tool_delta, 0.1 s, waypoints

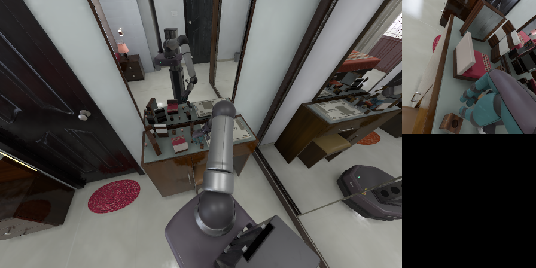R -29 839 654, 0 100 0, -99 0 12, 5, tips 15 31 124, 24 51 126, 7 50 125, -10 40 66, -21 39 60. Base. Head -38 48. Camera 912, 0 75 66, 100 0 0

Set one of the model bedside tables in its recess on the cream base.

R500496498500500501522t500492500i501520501m500522500r500500500l500500499 B500500500 E500500
